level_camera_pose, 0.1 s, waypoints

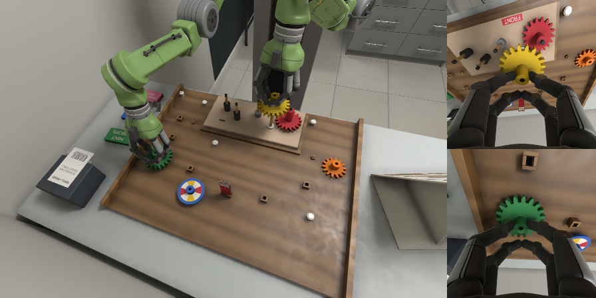R -255 540 336, -6 96 -26, 97 0 -23, 16, tips 18 -17 146, 18 15 146, -18 7 143, -18 -7 143. L 88 429 428, -15 97 -21, 82 0 -57, 15, tips 19 16 146, 18 -15 146, -18 -6 143, -18 6 143. Base. Camera 596, -8 84 54, 100 9 0
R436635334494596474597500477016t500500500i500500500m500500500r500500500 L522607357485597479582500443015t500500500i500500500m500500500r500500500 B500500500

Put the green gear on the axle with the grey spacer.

R436635334494596474597500477002t500508497i500488496m500497499r500503499 L522608357486597478584500446001t500491496i500513495m500504499r500497499
